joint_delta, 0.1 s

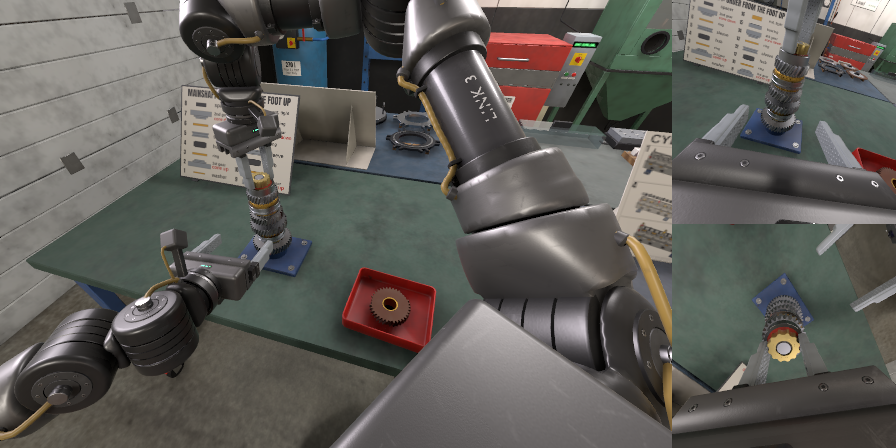R joints 129 20 -126 82 -76 39 134, 581 -240 228, 0 0 -100, -20 98 0, 40. L joints 65 12 -77 119 -18 -59 -100, 502 -146 156, 62 -74 -26, -77 -64 0, 94. Torso joints 638. Head -40 41. Camera 115 -54 521, 57 -48 -66, -64 -77 0

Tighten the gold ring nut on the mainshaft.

R501500502502498500506528 L500500500501500499500500
